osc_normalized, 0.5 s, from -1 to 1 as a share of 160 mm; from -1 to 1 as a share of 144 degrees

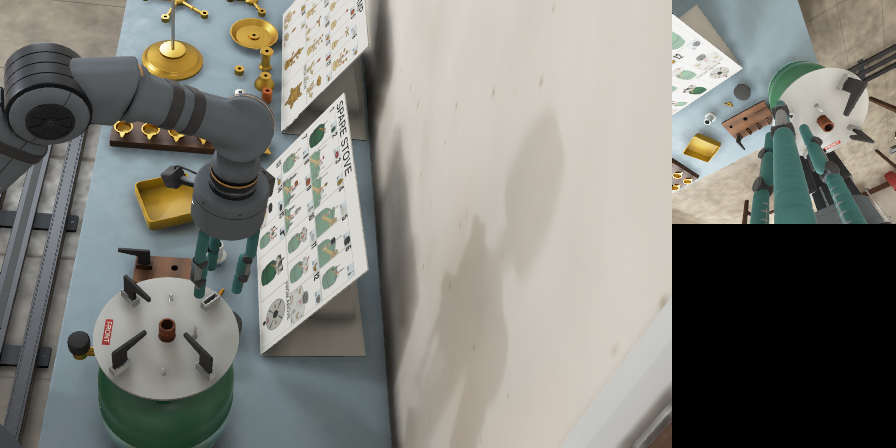R 570 10 315, -6 -6 -100, 27 -96 4, 49. Camera 568 -783 1391, 13 64 -76, 99 -3 15

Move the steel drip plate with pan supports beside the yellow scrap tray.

[0.000, 0.000, -0.192, -0.001, -0.002, -0.001, 0.06]
